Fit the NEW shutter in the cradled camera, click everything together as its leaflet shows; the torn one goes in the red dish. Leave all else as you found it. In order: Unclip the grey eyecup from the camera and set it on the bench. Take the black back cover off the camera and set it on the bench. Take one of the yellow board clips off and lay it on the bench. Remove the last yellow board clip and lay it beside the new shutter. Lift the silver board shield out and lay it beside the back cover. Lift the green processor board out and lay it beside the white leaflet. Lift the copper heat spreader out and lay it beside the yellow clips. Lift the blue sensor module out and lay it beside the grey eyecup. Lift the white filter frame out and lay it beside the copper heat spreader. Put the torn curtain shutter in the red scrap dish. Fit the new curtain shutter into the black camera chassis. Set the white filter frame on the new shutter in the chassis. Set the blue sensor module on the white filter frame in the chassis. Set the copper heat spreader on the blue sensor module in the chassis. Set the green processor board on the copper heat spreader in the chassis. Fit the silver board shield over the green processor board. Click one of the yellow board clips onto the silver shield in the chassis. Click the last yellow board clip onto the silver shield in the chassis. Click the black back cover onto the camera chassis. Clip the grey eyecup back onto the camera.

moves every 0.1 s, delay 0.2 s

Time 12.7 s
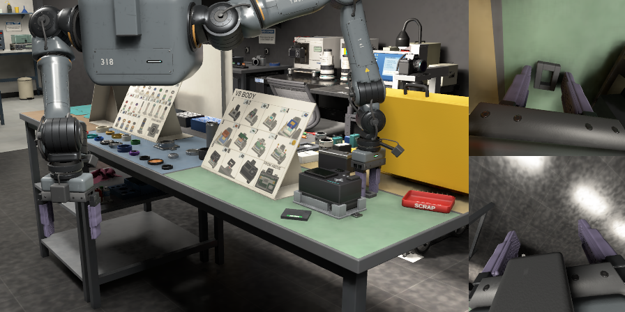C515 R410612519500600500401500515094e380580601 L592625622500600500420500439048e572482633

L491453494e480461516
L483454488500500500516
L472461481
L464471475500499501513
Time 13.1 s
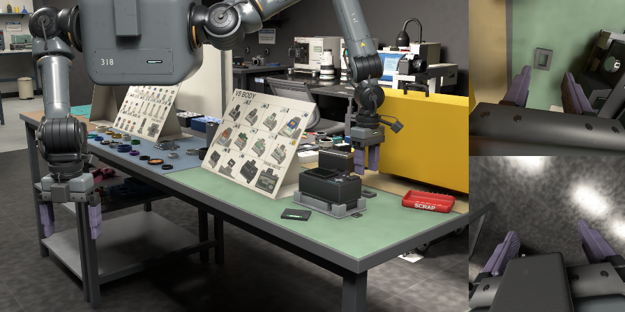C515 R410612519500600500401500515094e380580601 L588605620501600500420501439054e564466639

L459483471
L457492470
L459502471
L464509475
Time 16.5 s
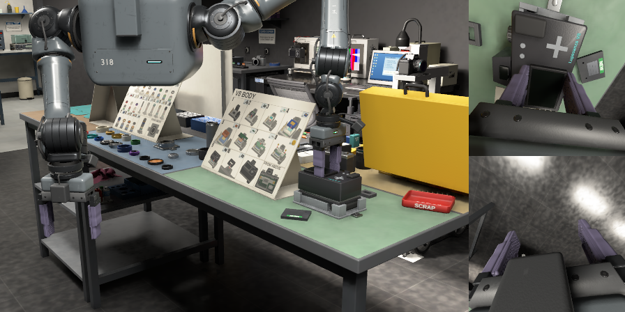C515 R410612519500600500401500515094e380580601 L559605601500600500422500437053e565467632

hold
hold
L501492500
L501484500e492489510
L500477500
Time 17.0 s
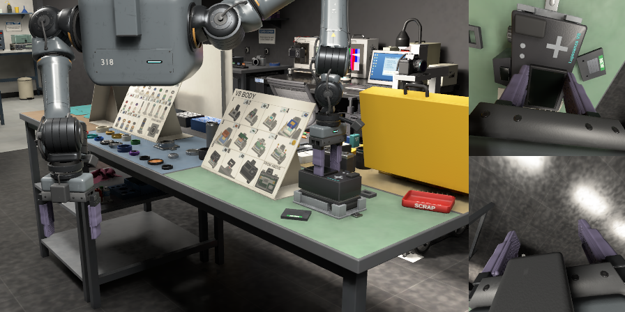C515 R410612519500600500401500515094e380580601 L558604601500600500421500439053e564465633

L500474500
L504475497500496500500
L509478493500490500500
L519482488500481500500
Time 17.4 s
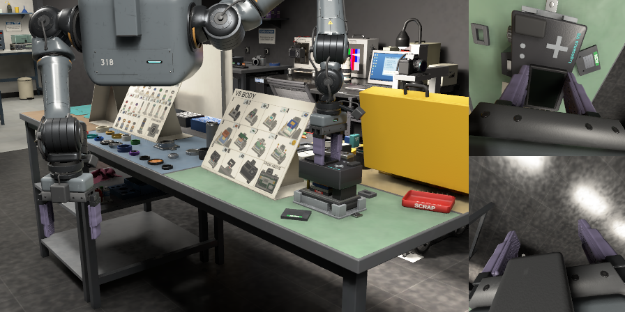C515 R410612519500600500401500515094e380580601 L559594600500600500422500438053e559458638

L527487482500473500500
L530491479500469500500
L531495478500468499500
L532498478500468499500
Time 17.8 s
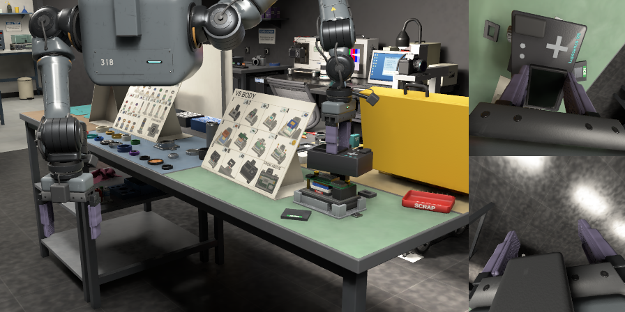C515 R410612519500600500401500515094e380580601 L568587594500600500446500416053e558457638

L532501478500468500500
L532504479500467500500
L532508479500467499500
L531513478500468499500
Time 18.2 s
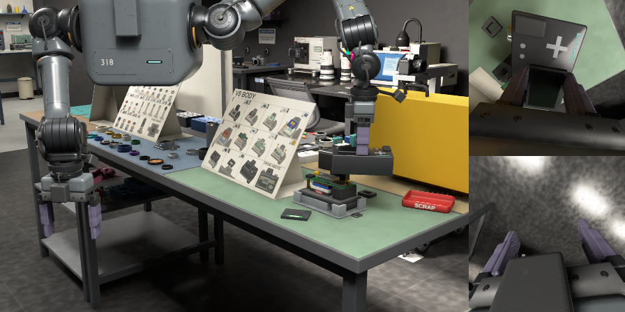C515 R410612519500600500401500515094e380580601 L581587584499600500492500400053e564465633

L531518478500468500500
L529528480500470500500
L525537483500474499500
L516541489500483499500
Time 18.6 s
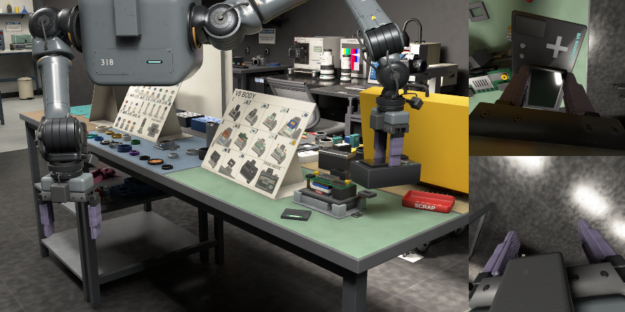C515 R410612519500600500401500515094e380580601 L595594574499600500541501409053e571478625

L508539494500491499500
L504530498
L501520500
L500512500
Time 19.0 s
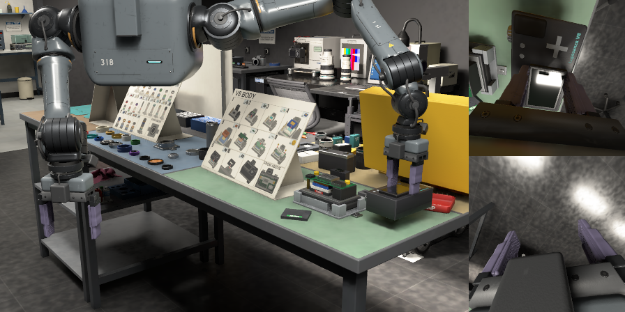C515 R410612519500600500401500515094e380580601 L601611570500600501561501421053e574492618

L500507500500500500515
L500503500
L500501500
hold
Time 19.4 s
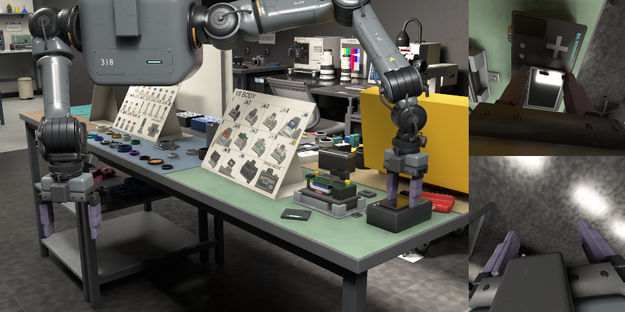C515 R410612519500600500401500515094e380580601 L601616570500600500561500421053e574494617

hold
hold
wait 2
L500493500
L499485502500500500497
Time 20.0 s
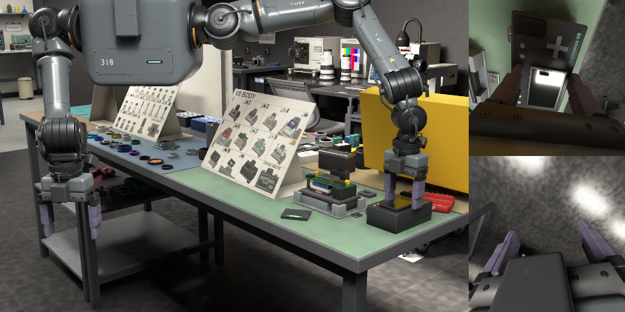C515 R410612519500600500401500515094e380580601 L601616570500600501561500421068e574494617

L491480509
L481478518
L472481527
L465484532500500500463
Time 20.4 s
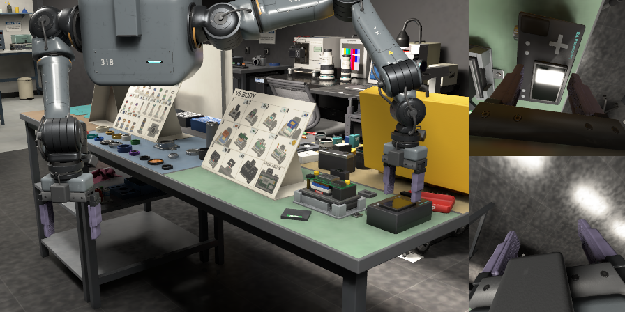C515 R410612519500600500401500515094e380580601 L598609572500600501561500421067e573486622

L461488535e489473528
L461491536500500501473e488476527
L461494537
L461495537
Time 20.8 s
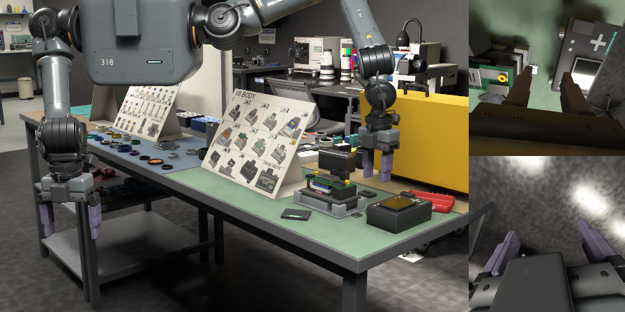C515 R410612519500600500401500515094e380580601 L583603587501600500561500421030e568473634

L461497537
L461500536
L464503533
L469505529
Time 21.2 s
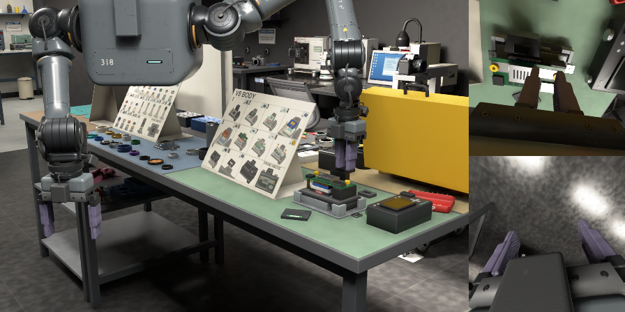C515 R410612519500600500401500515094e380580601 L567601604500600500561500421024e563465641

L478508520
L488510511500499500500
L496508505
L499505502
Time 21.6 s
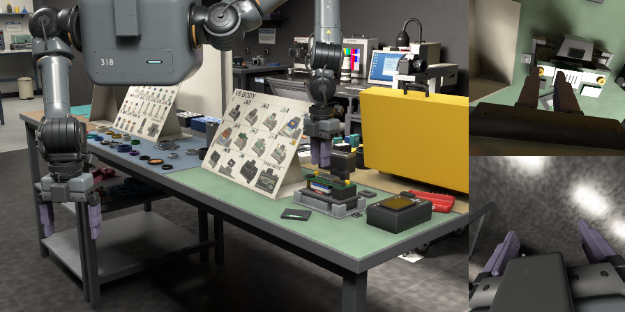C515 R410612519500600500401500515094e380580601 L555604615500600500561500421024e562465643

hold
hold
hold
L501504500
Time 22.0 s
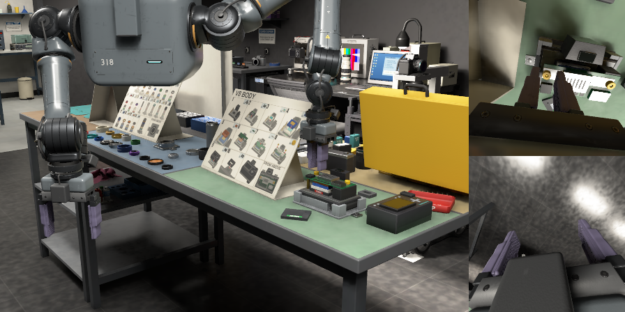C515 R410612519500600500401500515094e380580601 L554606616500600500562500421024e563466643

L500509500
L500509500
L500507499500500500476
L500505500
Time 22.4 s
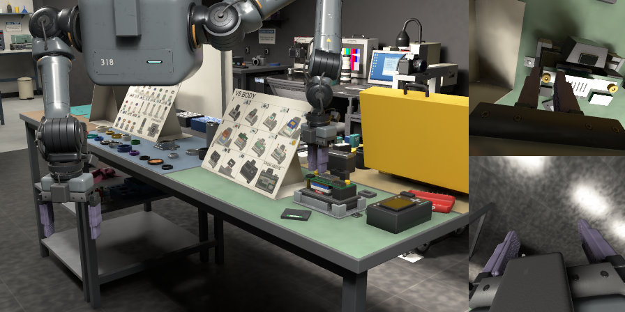C515 R410612519500600500401500515094e380580601 L554609616500600500562500421024e565469642

hold
hold
hold
hold
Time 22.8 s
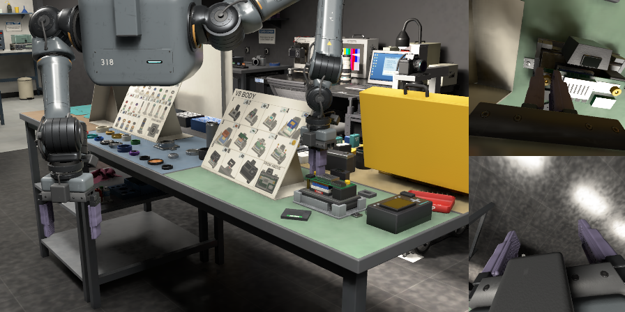C515 R410612519500600500401500515094e380580601 L554610616500600500562500421013e565470641

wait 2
L500500500504500496500
L500499500508500491500
L499499499509500489500
L499500499508500490500
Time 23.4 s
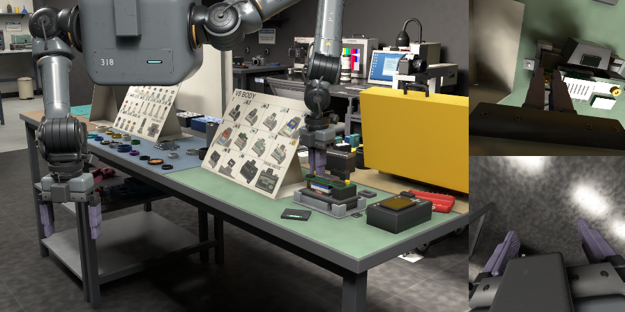C515 R410612519500600500401500515094e380580601 L555609616507600506562500421013e567471638

L499499499505500494500
hold
L499498500498500502500
L500496499496500505500
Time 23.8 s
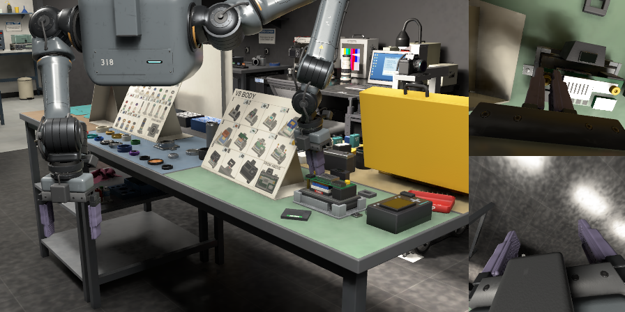C515 R410612519500600500401500515094e380580601 L555609616517598514562500421013e569475632

hold
L500499500499500501500
hold
hold
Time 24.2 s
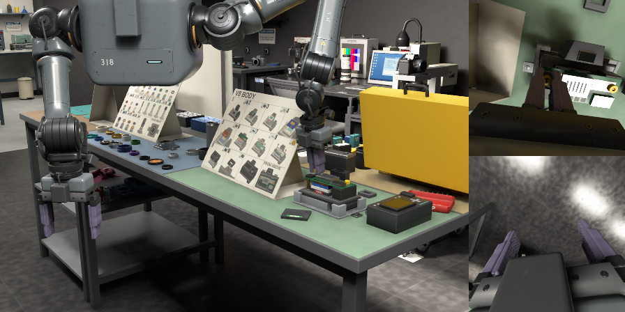C515 R410612519500600500401500515094e380580601 L554608616512599510562500421013e567472635

hold
hold
L500494498e498496506
L500487493
L500485479498500502500
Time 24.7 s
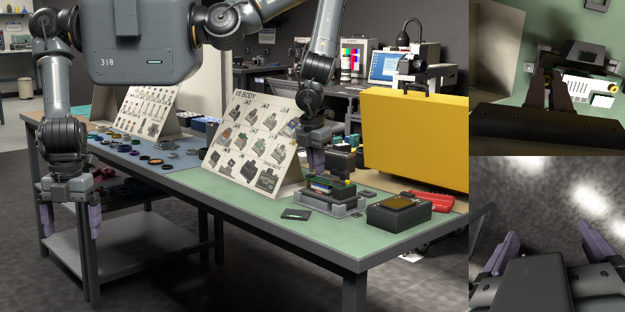C515 R410612519500600500401500515094e380580601 L554607615512599510562500421013e567471636

L500487463497500503500
L500493452497501504500
L500500447497501504500
L500507446497500504500
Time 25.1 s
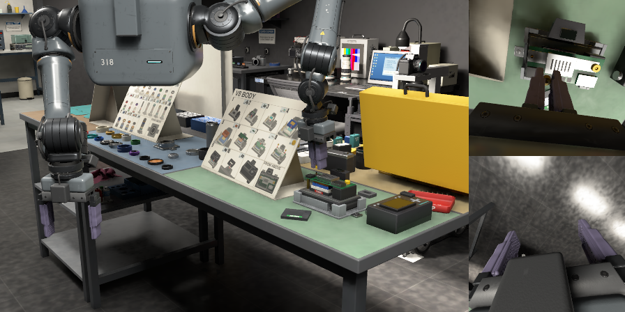C515 R410612519500600500401500515094e380580601 L554602601508599507561500421013e567471635

L500515448496500504500
L500526454496500504500
L500535461497500503500
L500539473
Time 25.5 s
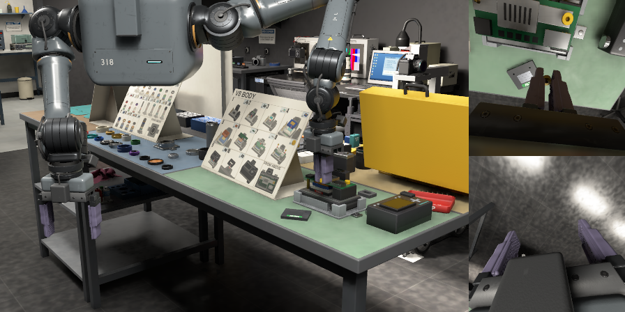C515 R410612519500600500401500515094e380580601 L553608579502600502561501421013e573485625

L500539485499501501500
L500532494
L500522498499500500500
L500512500
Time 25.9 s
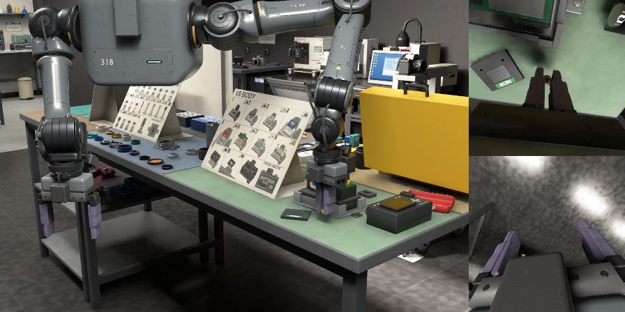C515 R410612519500600500401500515094e380580601 L553625571499600501560501420013e575500615

L501507501500500500511
L501504500
hold
hold
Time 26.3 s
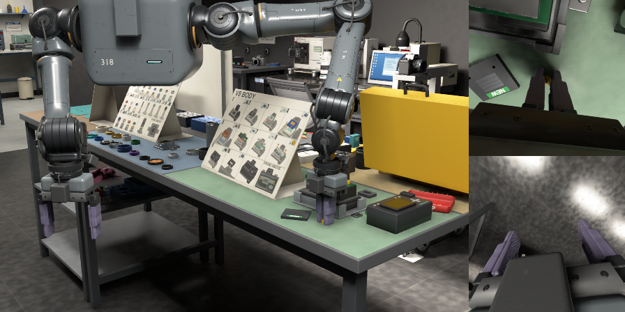C515 R410612519500600500401500515094e380580601 L553629571499600500561501420013e575502614

hold
hold
hold
hold
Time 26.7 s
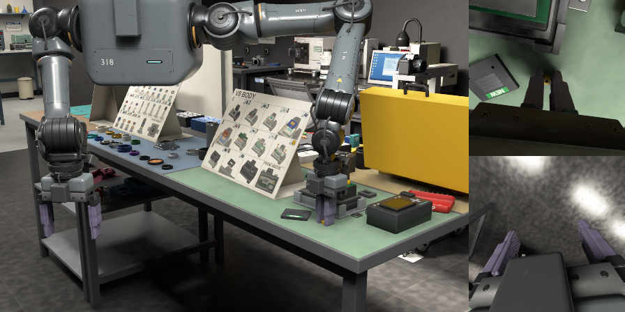C515 R410612519500600500401500515094e380580601 L553629570500600500561501420024e575502614

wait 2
L500493500
L500483501
L501470502
L503459504
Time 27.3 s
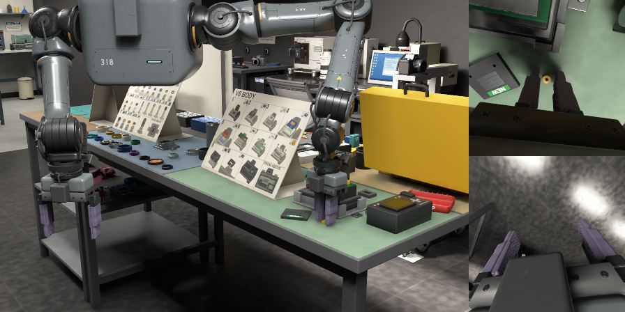C515 R410612519500600500401500515094e380580601 L553625571500600500560500420024e575500615

L509454511e495464527
L515456520e491461533
L522467530500499500500
L527479537
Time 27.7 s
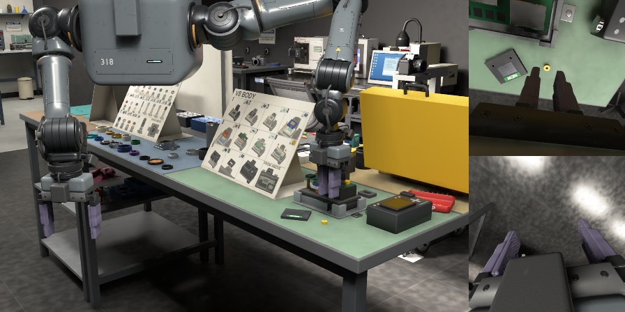C515 R410612519500600500401500515094e380580601 L557606575500600500561500420024e573484626

L528493538
L525504533
L517510523
L509511513
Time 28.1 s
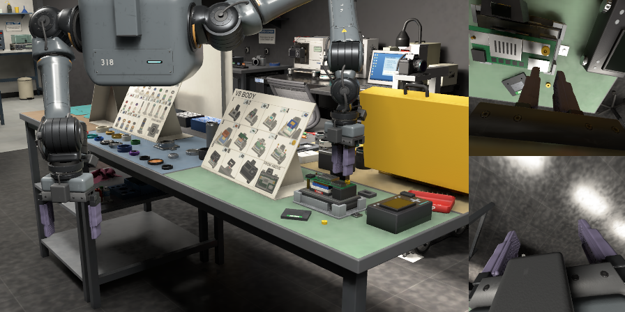C515 R410612519500600500401500515094e380580601 L569602591500600500561500421024e568473636

L504509505
L501506501
hold
hold
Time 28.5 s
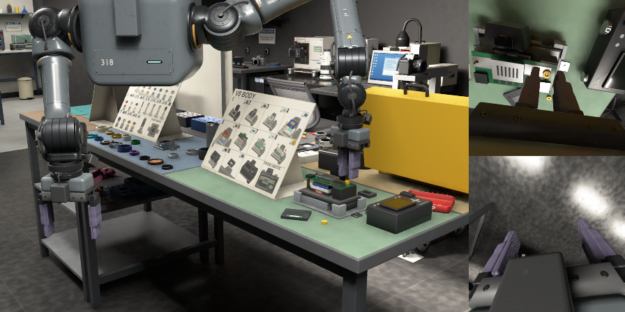C515 R410612519500600500401500515094e380580601 L572606594500600500561500421024e568474636

hold
L500504500
L500508500
L500509500
L501507500500500500476
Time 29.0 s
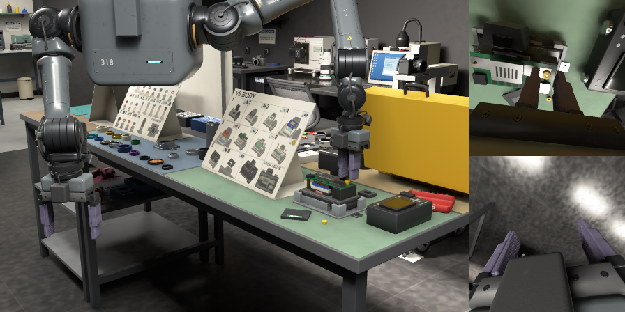C515 R410612519500600500401500515094e380580601 L572607594500600500561500421024e569475635

L501505500
hold
hold
hold
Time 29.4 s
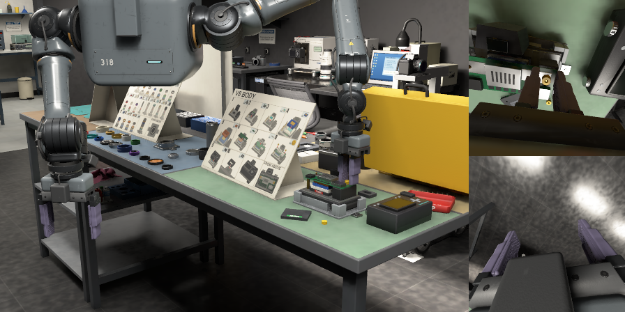C515 R410612519500600500401500515094e380580601 L572610594500600500561500421024e570477634

hold
hold
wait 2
L499500500496500505500
L500500500492500509500
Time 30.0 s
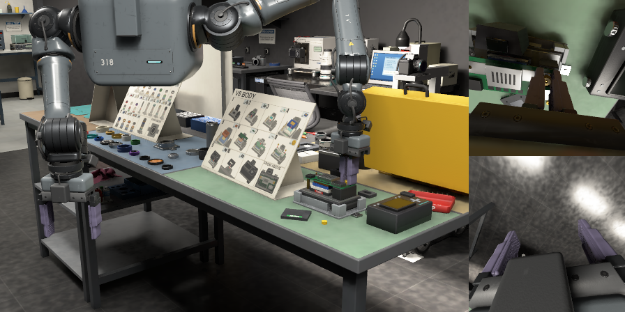C515 R410612519500600500401500515094e380580601 L572610594500600500561500421013e570476634

L500499500491500511500
L500499500492500510500
L500500501495500506500
L500499500
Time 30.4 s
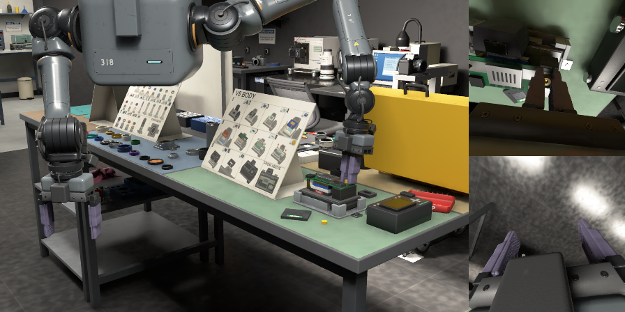C515 R410612519500600500401500515094e380580601 L572609594485598488561500421013e569476639

L500498500502499498500
L500496500504499496500
L500496500503500497500
hold
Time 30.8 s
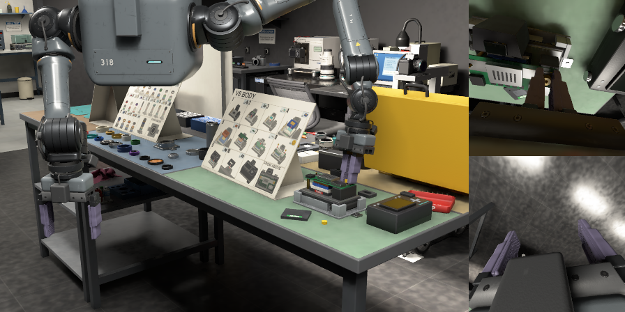C515 R410612519500600500401500515094e380580601 L572609594486598489562500421013e568475639

L500500500
hold
L500499500
L499493500500501500500
L497488497500502499500
L488486489501509498500
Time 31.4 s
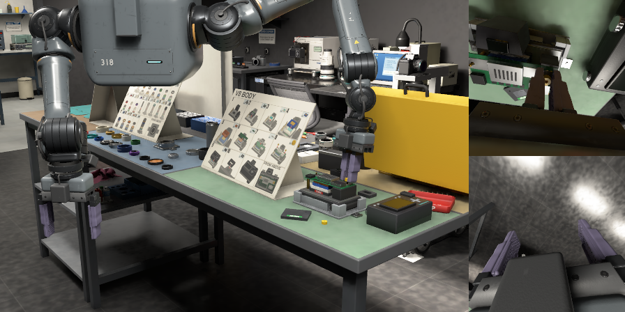C515 R410612519500600500401500515094e380580601 L572608594487599490561500421013e568474639

L477488480502516498500
L468496472503522496500e507508482
L463505467502526495500e512520475
L462512466502527495500e515530469
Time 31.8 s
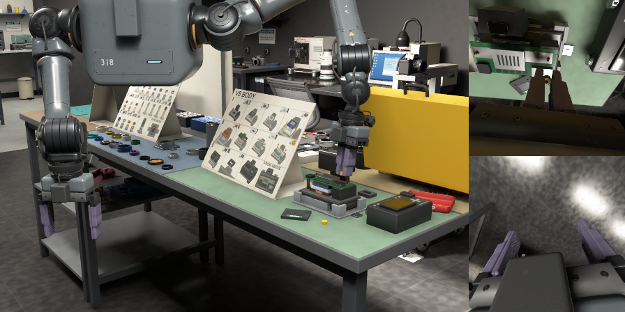C515 R410612519500600500401500515094e380580601 L565602588489599494547500412013e568473635

L464518467502526495500
L466524469501524495500
L469530472500522496500
L476535478499517497500
